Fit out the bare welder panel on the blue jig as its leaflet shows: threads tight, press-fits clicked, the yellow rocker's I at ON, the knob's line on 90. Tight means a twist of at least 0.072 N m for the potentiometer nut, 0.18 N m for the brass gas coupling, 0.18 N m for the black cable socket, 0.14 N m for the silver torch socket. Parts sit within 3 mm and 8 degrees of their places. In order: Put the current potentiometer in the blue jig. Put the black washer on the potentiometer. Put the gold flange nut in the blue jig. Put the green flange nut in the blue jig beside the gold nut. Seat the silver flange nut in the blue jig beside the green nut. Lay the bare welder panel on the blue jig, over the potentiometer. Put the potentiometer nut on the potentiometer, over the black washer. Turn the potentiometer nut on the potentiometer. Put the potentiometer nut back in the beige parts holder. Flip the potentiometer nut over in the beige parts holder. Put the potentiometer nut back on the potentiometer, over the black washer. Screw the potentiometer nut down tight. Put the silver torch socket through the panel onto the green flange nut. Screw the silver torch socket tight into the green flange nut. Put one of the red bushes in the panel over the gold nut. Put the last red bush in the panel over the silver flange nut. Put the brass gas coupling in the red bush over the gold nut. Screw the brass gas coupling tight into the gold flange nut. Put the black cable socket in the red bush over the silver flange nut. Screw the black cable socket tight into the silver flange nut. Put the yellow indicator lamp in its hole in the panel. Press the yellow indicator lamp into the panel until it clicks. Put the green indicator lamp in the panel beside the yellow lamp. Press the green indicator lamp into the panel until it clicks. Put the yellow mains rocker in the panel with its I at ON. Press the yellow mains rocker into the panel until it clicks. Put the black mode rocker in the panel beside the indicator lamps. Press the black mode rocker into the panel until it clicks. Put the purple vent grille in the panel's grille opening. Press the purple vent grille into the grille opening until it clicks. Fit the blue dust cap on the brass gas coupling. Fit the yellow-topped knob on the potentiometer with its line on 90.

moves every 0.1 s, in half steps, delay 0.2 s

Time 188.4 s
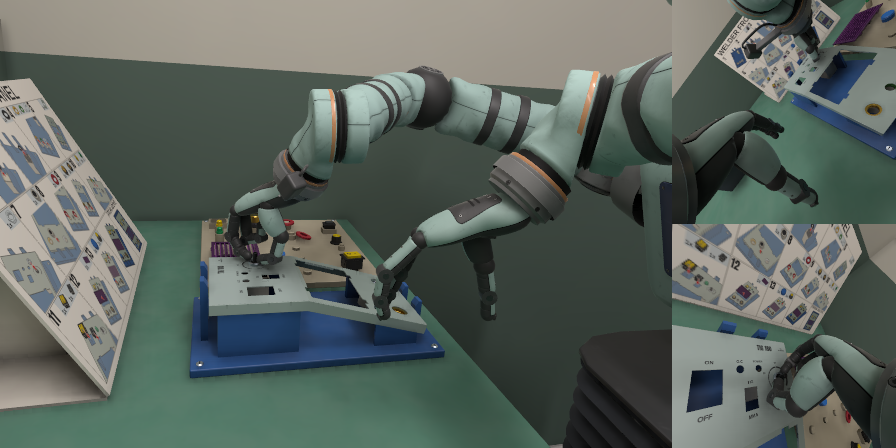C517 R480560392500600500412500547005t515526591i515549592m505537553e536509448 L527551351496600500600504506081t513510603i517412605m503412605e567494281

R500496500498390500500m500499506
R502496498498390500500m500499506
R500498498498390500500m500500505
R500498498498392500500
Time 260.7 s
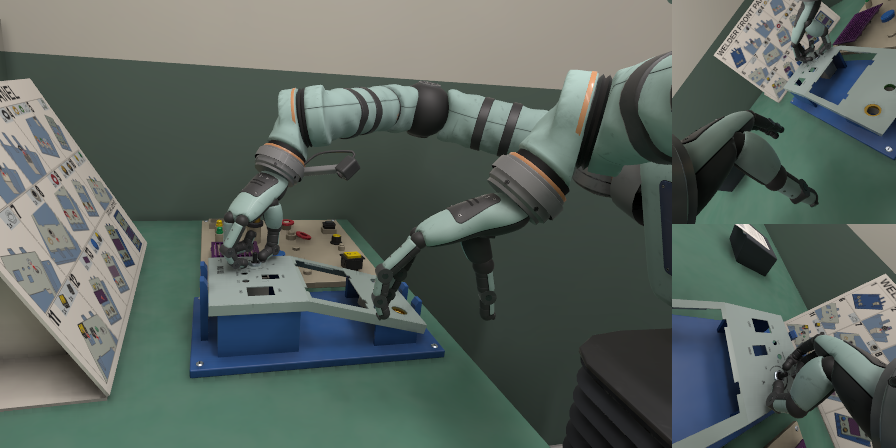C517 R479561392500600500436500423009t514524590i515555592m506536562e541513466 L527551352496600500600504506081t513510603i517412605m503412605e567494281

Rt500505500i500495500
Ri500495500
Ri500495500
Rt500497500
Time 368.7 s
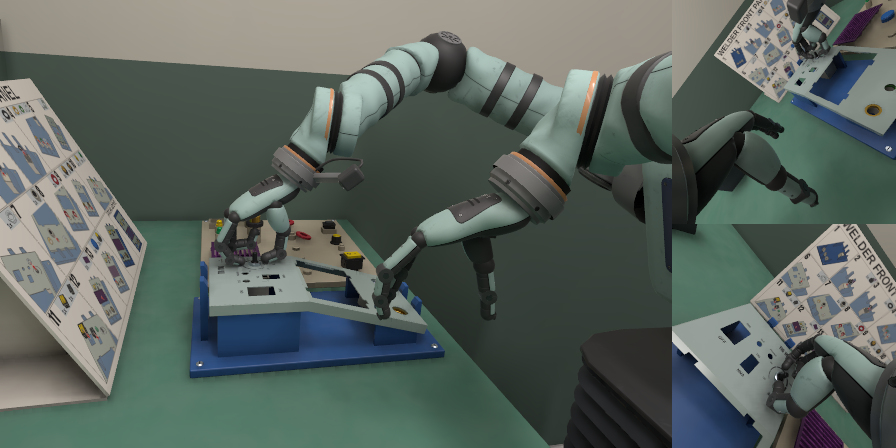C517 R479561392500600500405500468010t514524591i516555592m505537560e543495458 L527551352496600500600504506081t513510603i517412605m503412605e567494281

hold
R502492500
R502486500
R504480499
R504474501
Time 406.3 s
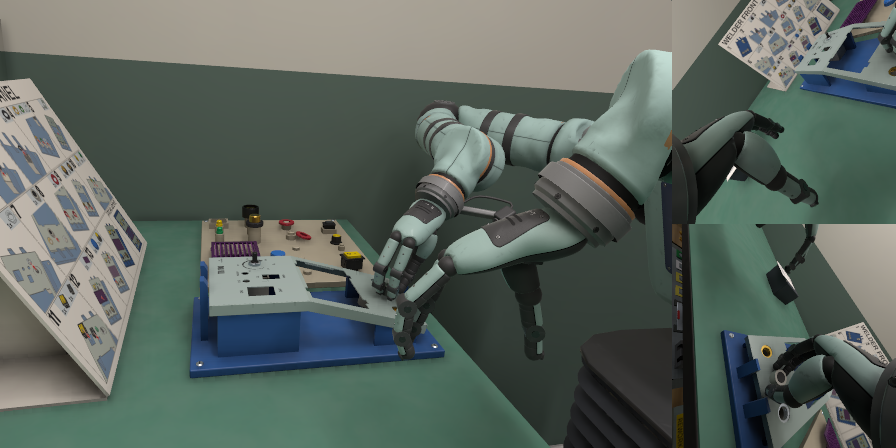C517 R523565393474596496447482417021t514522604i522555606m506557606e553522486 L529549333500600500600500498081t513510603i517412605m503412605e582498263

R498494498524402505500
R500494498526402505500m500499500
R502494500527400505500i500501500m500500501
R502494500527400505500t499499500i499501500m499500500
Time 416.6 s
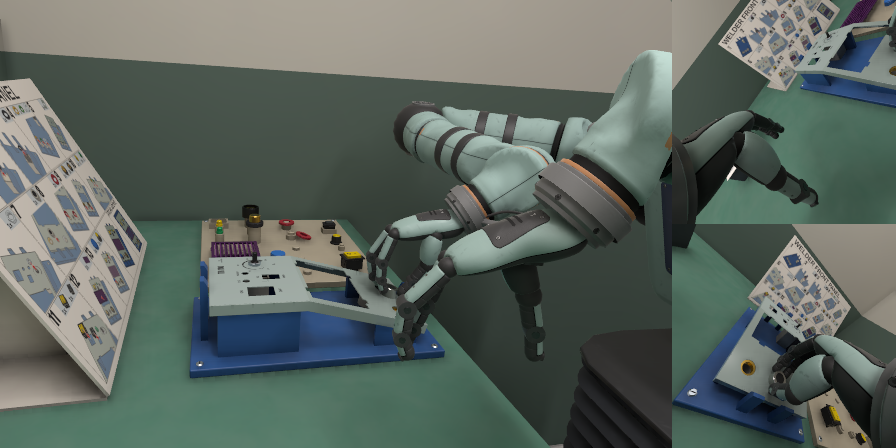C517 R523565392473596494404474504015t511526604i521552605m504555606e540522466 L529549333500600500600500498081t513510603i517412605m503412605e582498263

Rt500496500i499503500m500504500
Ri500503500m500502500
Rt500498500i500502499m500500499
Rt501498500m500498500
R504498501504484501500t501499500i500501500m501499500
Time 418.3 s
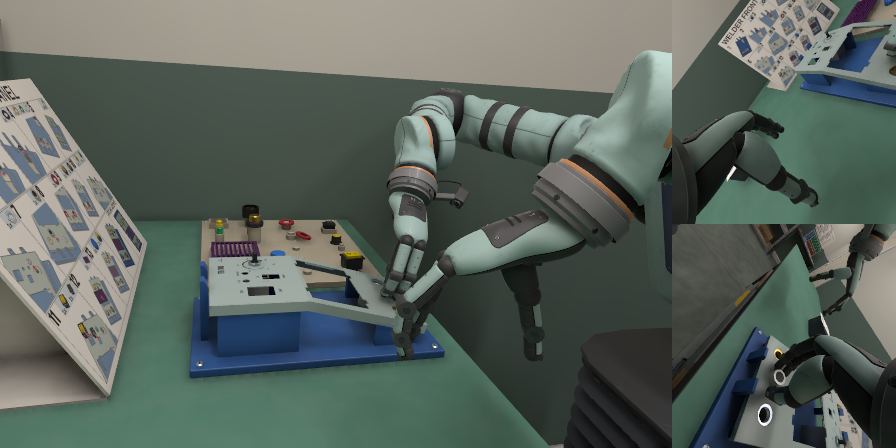C517 R523565393472596494499493400023t512521604i520557605m505557605e555517488 L529550333500600500600500498081t513510603i517412605m503412605e582498263

Rt501504500i500496500m500496500
Ri500495500
Rt500504500i500495500m499498500
Rt500504500m499502500
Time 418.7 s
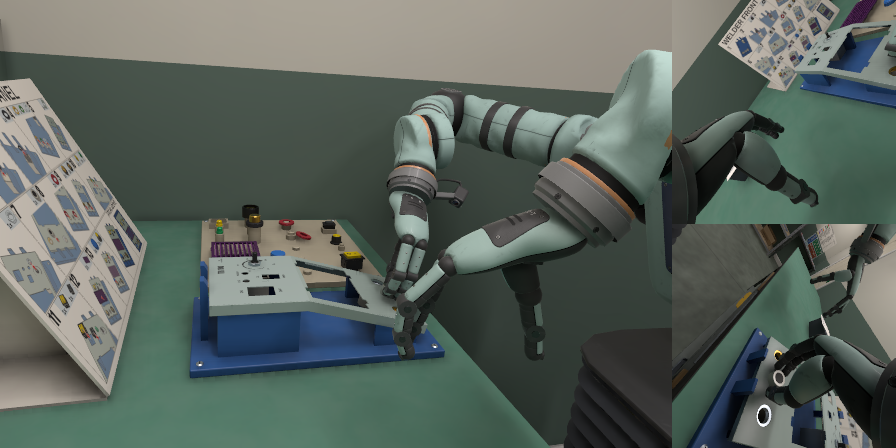C517 R523564393472596494499493400022t512522604i520557605m506557605e555517488 L529549333500600500600500498081t513510603i517412605m503412605e582498263

Rt500504500i500501500
Rt501507498i499495499m500495499
Rt502515495i498490497m500490497
hold
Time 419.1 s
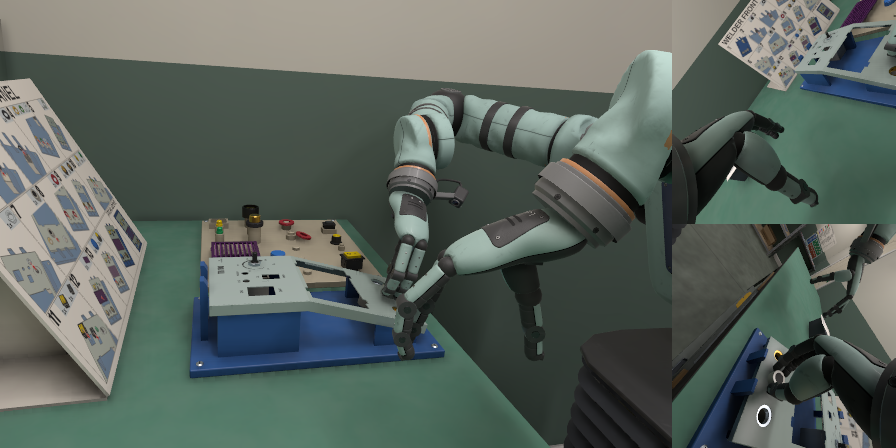C517 R523564393473596494499493400017t513526605i520554606m505557605e555517488 L529549333500600500600500498081t513510603i517412605m503412605e582498263

R502498500498508498500t501516493i498489496m500491496
R502498502491530498500t501517493
R502498502487548497500
R502496500485554497500t503520492i498489496m499490496
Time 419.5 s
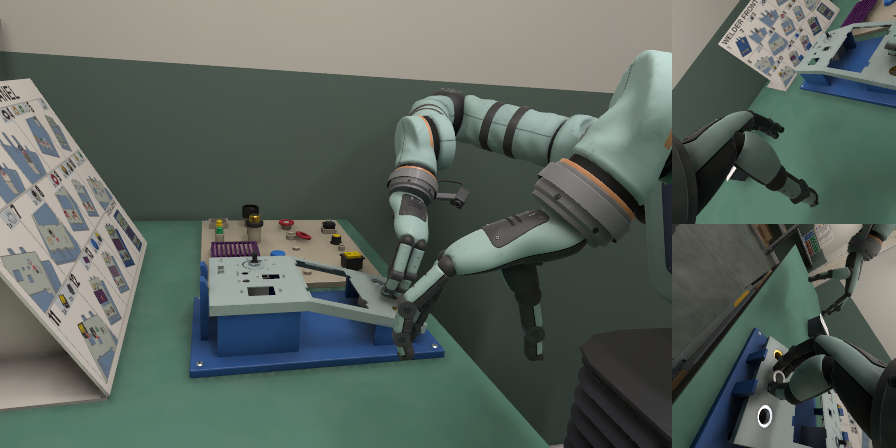C517 R523565393473596494493491401013t513527604i520552605m505554605e555517488 L529549333500600500600500498081t513510603i517412605m503412605e582498263

R502496500485554497500t505522491i498488495m499488495
R500496500483556497500t507523490i498487495m499487494
R500496502483556497500t508523490
R500496502483556497500t509523490
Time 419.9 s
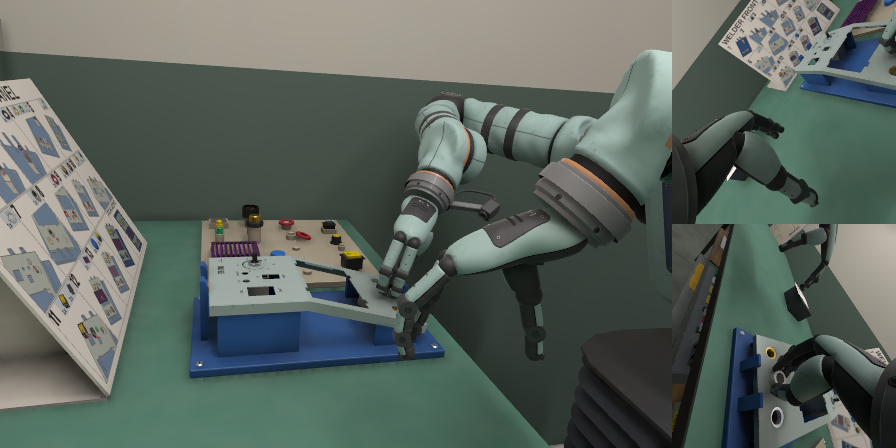C517 R523565392473596494455482413012t508528603i521551605m505555605e556518489 L529549333500600500600500498081t513510603i517412605m503412605e582498263

R502496500487546497500
R502496500494526499500
R500496502498508500500t511523490
hold
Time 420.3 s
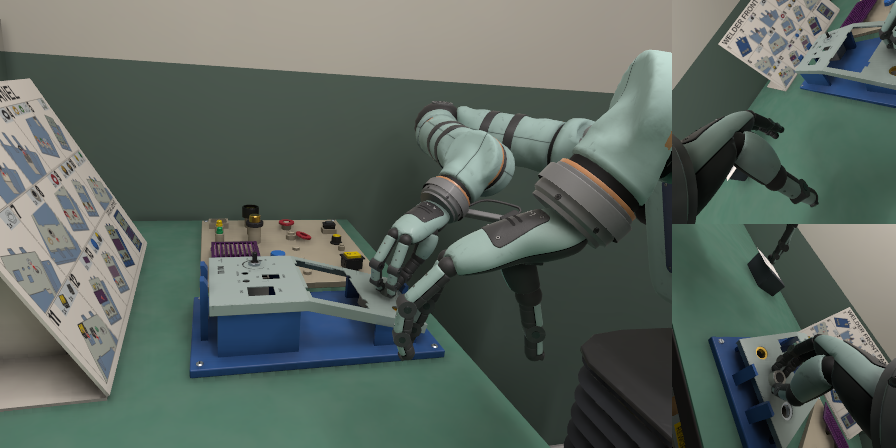C517 R523565392473596493427475437011t508529603i522550605m505554604e552522485 L529549333500600500600500498081t513510603i517412605m503412605e582498263

hold
R502498502t512523489i496488495
hold
hold
Rt513523490m499487495
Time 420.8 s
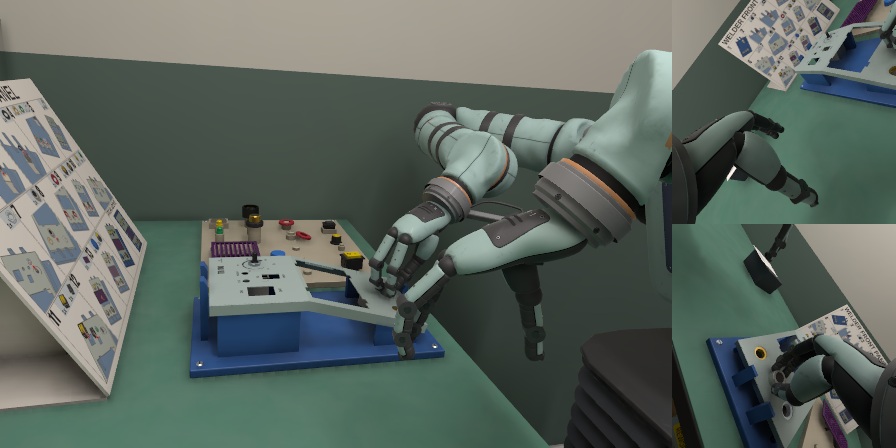C517 R523565392472596493426474438011t508529603i522550605m505554604e551523485 L529549333500600500600500498081t513510603i517412605m503412605e582498263

R502496500500500500500
hold
R502498502t513524489i496487495
hold
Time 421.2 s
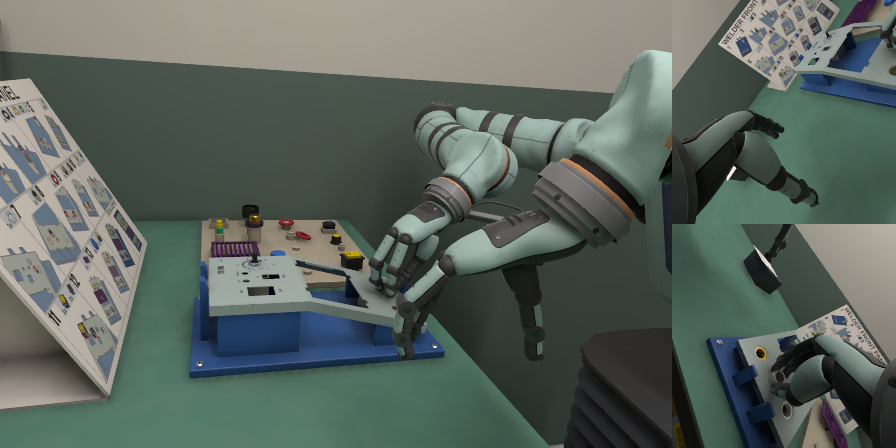C517 R523565392472596493426474438011t509528603i522550605m505554605e551523485 L529549333500600500600500498081t513510603i517412605m503412605e582498263

Rt511520492i496489496m500490496
Rt504508498i498496499m500496499
Rt500499500i500500499m500501500
Rt500499500i500501500
Rt501498500i500501500m500502500
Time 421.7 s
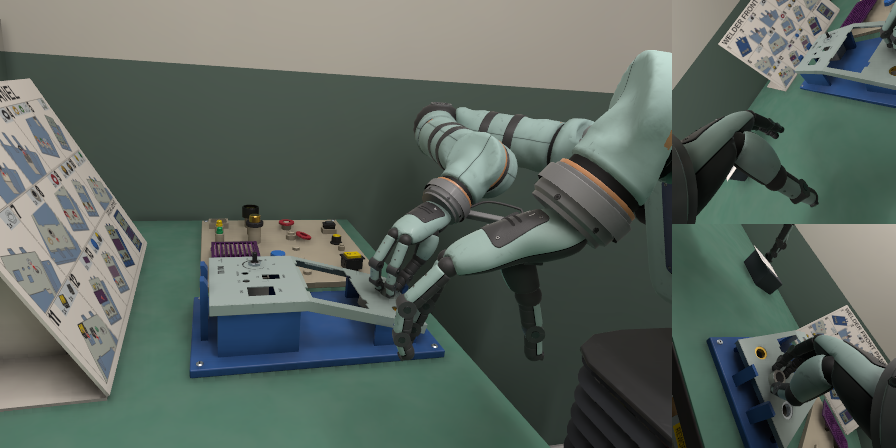C517 R523565392472596493426474437013t509528603i522552605m504554605e551523485 L529549333500600500600500498081t513510603i517412605m503412605e582498263

Rt501498500i500502500m500502500
Rt501497500i500502500m500503500
Rt500498500
R502496500m500500499
R504490499m500498500
R504482501
R507478503t501498501i499501500
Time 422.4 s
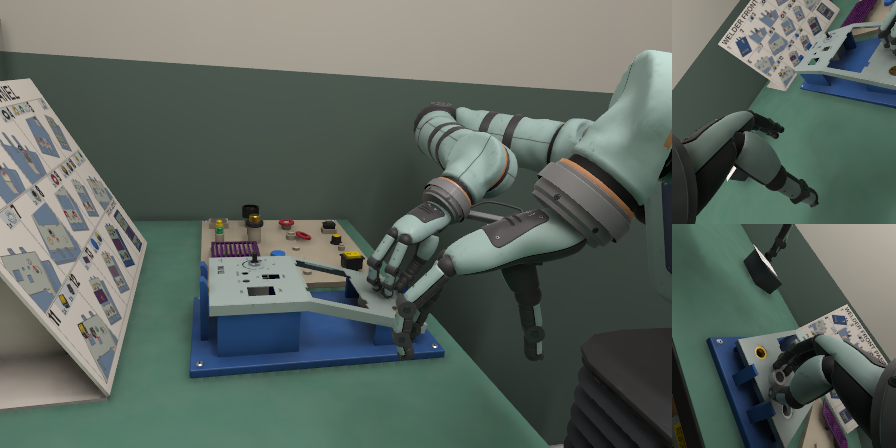C517 R523565392472596493426474438020t509524603i522555605m504558605e551523485 L529549333500600500600500498081t513510603i517412605m503412605e582498263

R509476502t502498501i499502500m501500500
R506482501t503498501i498502500
hold
R502496500
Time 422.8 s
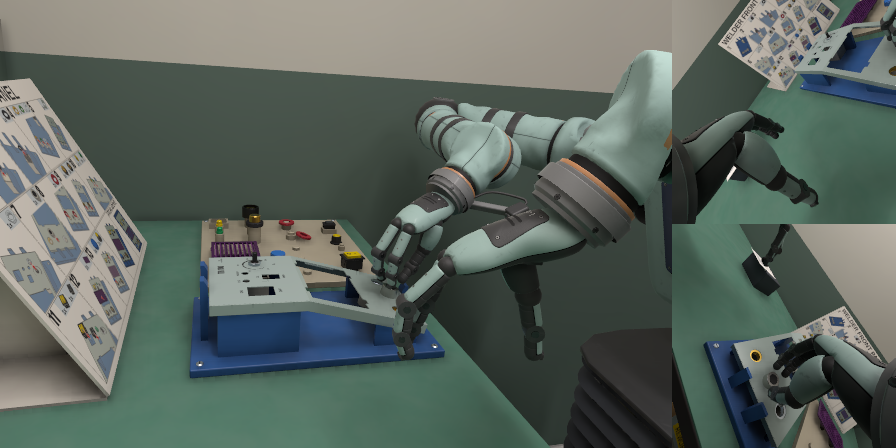C517 R524561393472596493426474438021t510523604i521556605m505556605e552520485 L529549333500600500600500498081t513510603i517412605m503412605e582498263

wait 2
Rt500497501i500504501m500498499
Rt500488502i498514502m499488490
Rt500477501i497524501m499481475
Rt501473498i496527498m500483465
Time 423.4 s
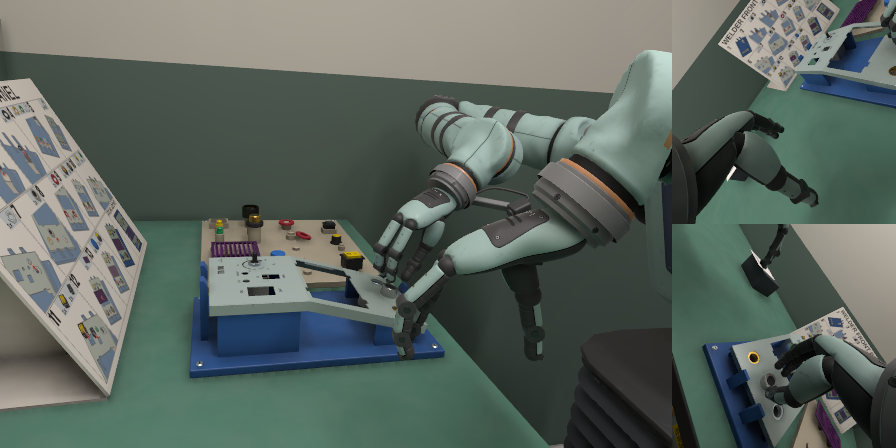C517 R524560393472596493426474438025t512520605i520559606m505556604e552520485 L529549333500600500600500498081t513510603i517412605m503412605e582498263

Rt501478497i495519497m501491471
Ri495509497m501499485
Ri497503499m500499494
Rm500500496
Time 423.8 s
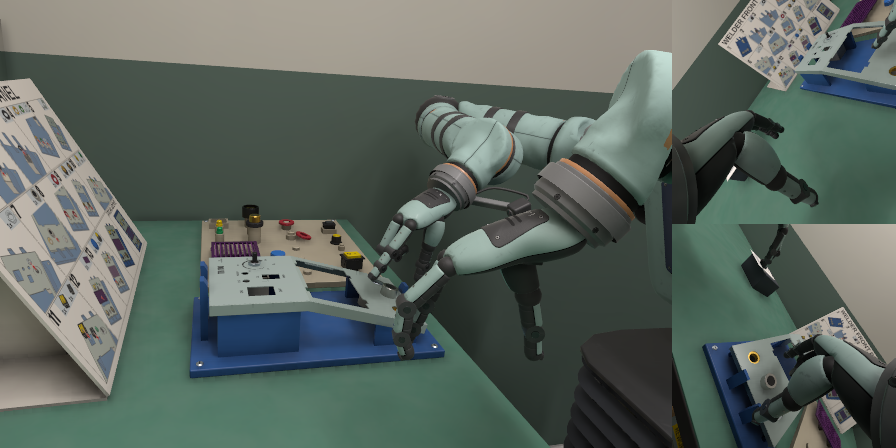C517 R524560393472596493426474438056t513493604i515587605m505536568e552520485 L529549333500600500600500498081t513510603i517412605m503412605e582498263

Rm500500496
R500498502t500502501i500498501
R491498524502496498500t500507501i500493501
R475500550503490493500t500510498i500489496
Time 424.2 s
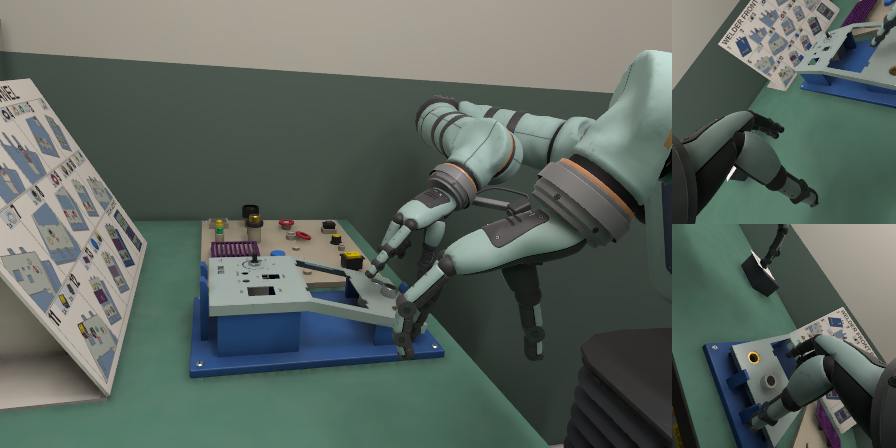C517 R524560393472596493426474438061t513490603i513589604m505536564e552520485 L529549333500600500600500498081t513510603i517412605m503412605e582498263

R466504574504484491500t500512494i500488492
R457506590506482491500i500491489
R454504595506482491500i500491488
R452504594504480491500t497498492i500497494
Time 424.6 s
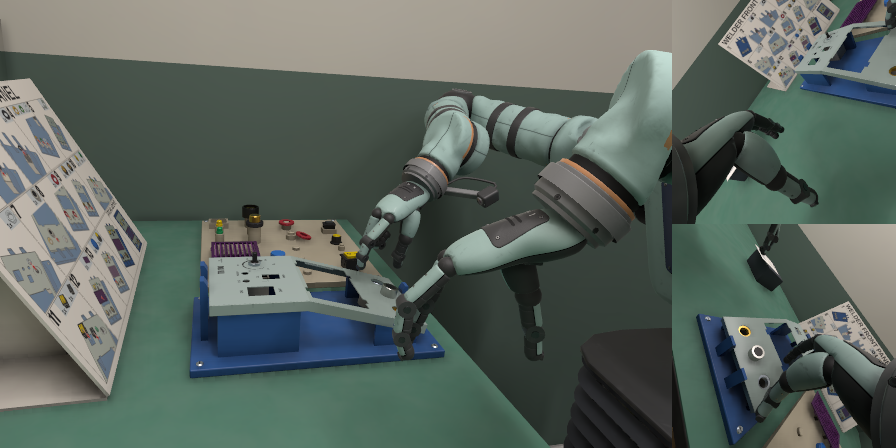C517 R518562405478597494431480431040t513502602i513574600m505537562e562517494 L529549333500600500600500498081t513510603i517412605m503412605e582498263

R452504594504480491500i500497496
R452504595506480491500t499499488i500498499
R454504595506480491500t499502493
R454504593506480491500t499504495
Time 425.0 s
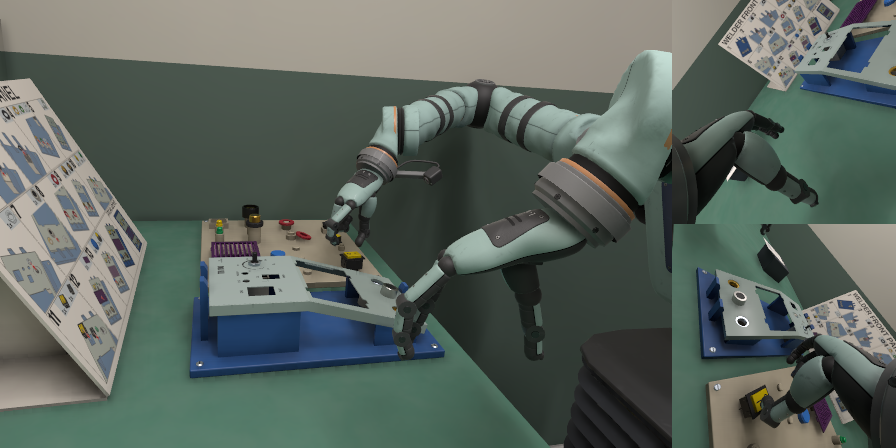C517 R507563427486599495440488421034t514506597i513569592m505537562e574512502 L529549333500600500600500498081t513510603i517412605m503412605e582498263

R456506593506480491500t500504497
R455506591506480491500t500501500i500498500
R460504582507482493500t500505500i501493498m500500498
R467504570505484493500t500502499i500501500m500499500e463514481
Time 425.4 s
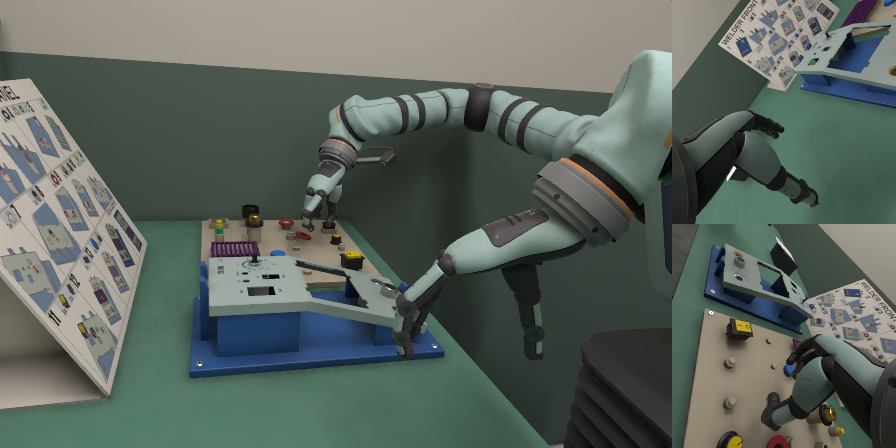C517 R497565448494600497452495412029t513510591i513567591m505537562e575513502 L529549333500600500600500498081t513510603i517412605m503412605e582498263

R477502550505488495500t500501499i500502500m500500501e468514482
R486498529505494497500m500500501e477514486
R493498516e482506489
R497496507502498500500e488504492
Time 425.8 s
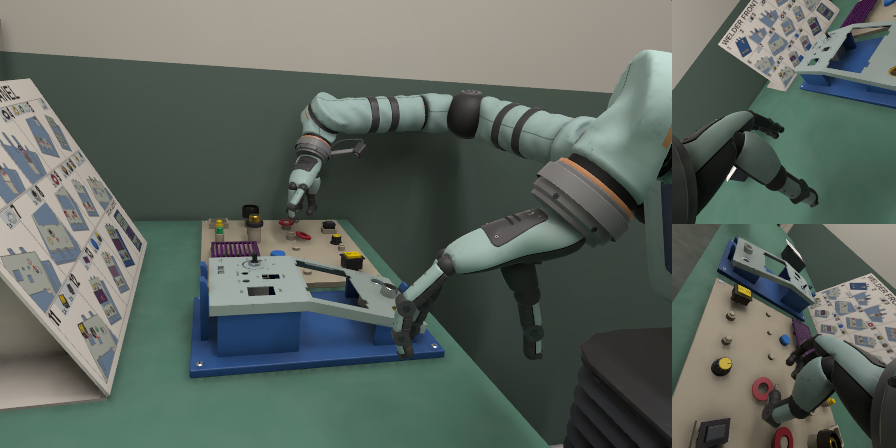C517 R490567462499600499462499408026t513512591i513566591m505536562e569517499 L529550333500600500600500498081t513510603i517412605m503412605e582498263

hold
hold
hold
hold
hold
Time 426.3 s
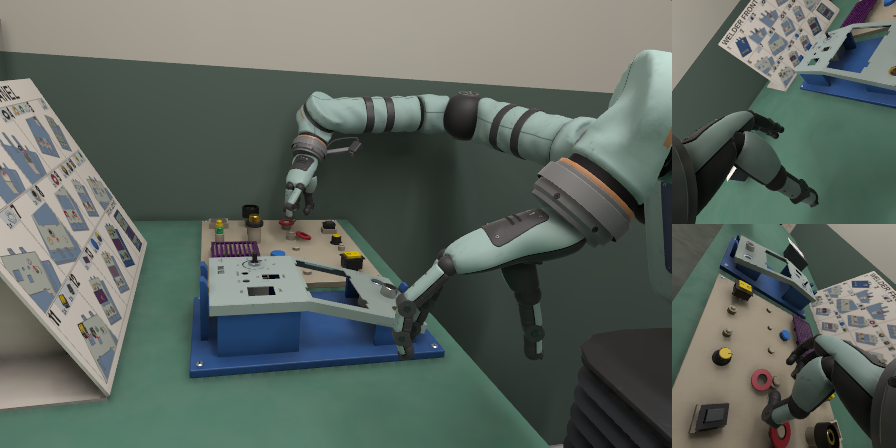C517 R489567464500600500463500407027t513512591i513566591m505537562e567518498 L529549333500600500600500498081t513510603i517412605m503412605e582498263

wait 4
R504496497
hold
hold
R507512496
R511526494
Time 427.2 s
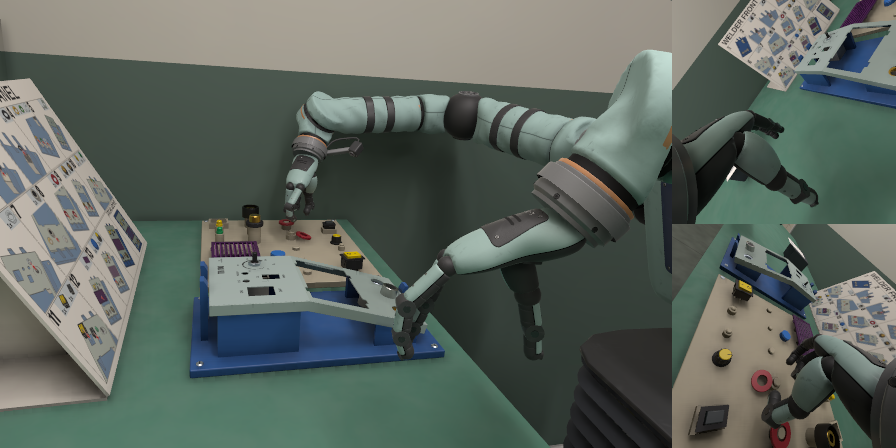C517 R489566463500600500462500407027t513512591i513566591m505537562e567518498 L529549333500600500600500498081t513510603i517412605m503412605e582498263

R509528494
R505524497
R504516499
R502510500
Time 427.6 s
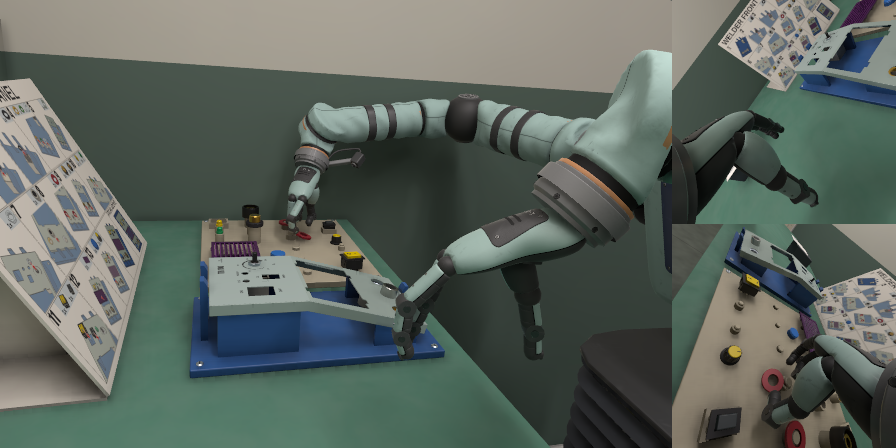C517 R490571463500600500462500407027t513512591i513566591m505537562e568519499 L529549333500600500600500498081t513510603i517412605m503412605e582498263

R503504504
R506498507
R508496509
R507496507
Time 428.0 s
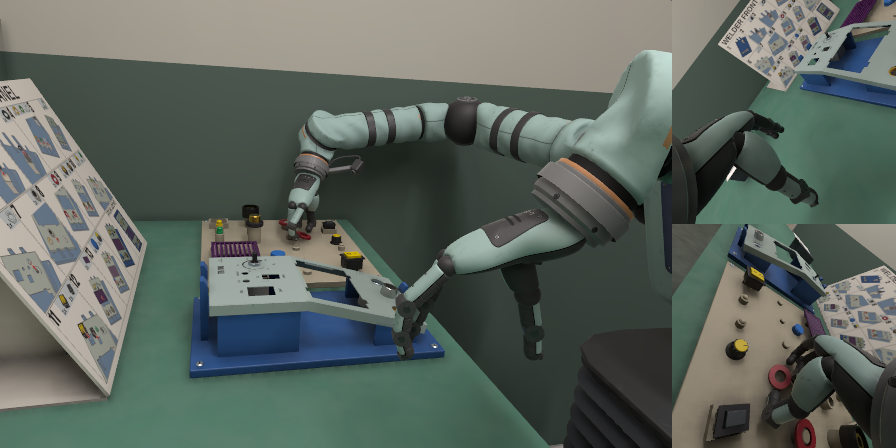C517 R491575463500600500463500407027t513512591i513566591m505537562e568520499 L529549333500600500600500498081t513510603i517412605m503412605e582498263

R505496505
R503496505
R503496505
R505496503
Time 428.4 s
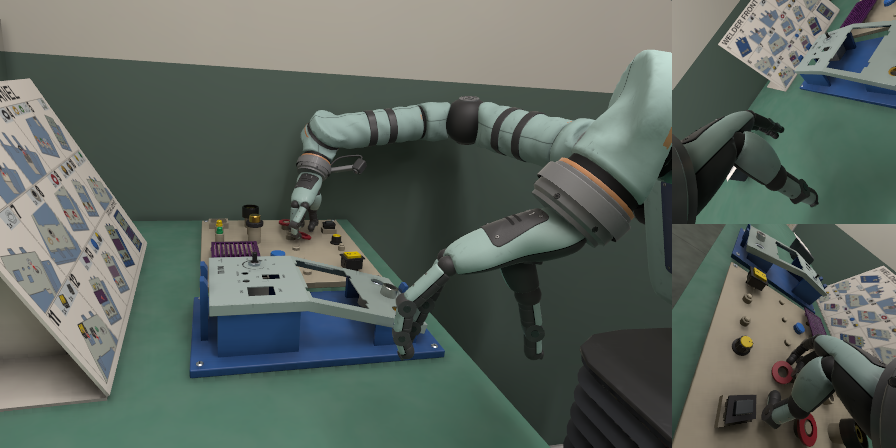C517 R491575465500600500462500407027t513512591i513566591m505537562e569520500 L529549333500600500600500498081t513510603i517412605m503412605e582498263

R504492497
R501488494
R499484496
R497480496
